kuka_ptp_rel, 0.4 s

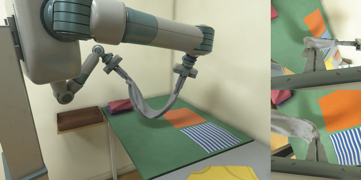R joints 79 18 -95 60 103 -75 -7, 702 -81 1034, -18 25 -95, 68 -67 -30, 4. L joints 9 15 -1 134 43 -98 73, 532 162 1097, 50 -50 -71, 51 -50 71, 4. Torso joints 930. Base. Camera -127 -736 1414, 58 74 -33, 78 -63 -3

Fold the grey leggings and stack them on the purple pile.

R: PTP_REL {A1 0.82, A2 0.01, A3 -1.24, A4 0.27, A5 1.14, A6 0.50, A7 0.06}
R: GRIP(0.0)
L: PTP_REL {A1 0.16, A2 0.26, A3 -0.04, A4 0.37, A5 0.26, A6 -0.25, A7 0.48}
L: GRIP(0.0)
SET_torso({t1 10.8})
